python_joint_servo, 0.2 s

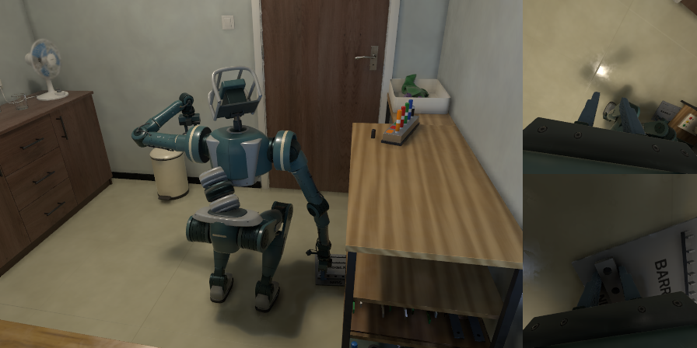R joints 0 28 -52 32 -117 19 -100, 147 -381 21, 0 1 -100, 100 6 0, 32. L joints 68 89 -36 126 -75 113 60, 302 381 737, 8 3 -100, 34 -94 0, 36. Torso joints 23. Base. Camera -1472 -590 1486, 85 28 -45, 29 -96 -5
right.servo_j([-0.003, 0.483, -0.908, 0.556, -2.043, 0.332, -1.739])
right.gripper.move(0.032)
left.servo_j([1.191, 1.552, -0.625, 2.198, -1.301, 1.978, 1.040])
left.gripper.move(0.036)
torso.move(0.023)
base.move(0.000, 0.000, 0.000)

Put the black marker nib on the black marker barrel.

right.servo_j([-0.013, 0.482, -0.883, 0.548, -2.043, 0.336, -1.649])
right.gripper.move(0.000)
left.servo_j([1.190, 1.553, -0.626, 2.198, -1.301, 1.976, 1.039])
